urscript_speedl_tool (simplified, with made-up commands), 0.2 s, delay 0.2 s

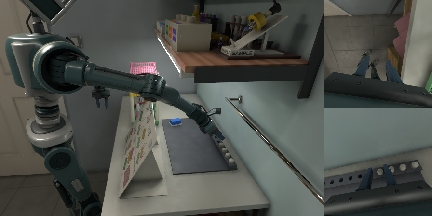R 298 575 868, 72 69 8, 11 0 -99, 31. L -402 608 1266, 0 100 0, 99 0 -16, 46. Base. Camera 670, 0 44 90, 100 0 0

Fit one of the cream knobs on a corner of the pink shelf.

right: speedl(in_tool([-0.045, 0.000, 0.073, -0.03, 0.02, -0.03]), a=5)
right: rq_move(182)
left: speedl(in_tool([0.000, 0.000, 0.000, 0.00, 0.00, 0.00]), a=5)
left: rq_move(149)
set_base([0.000, 0.000, 0.00])
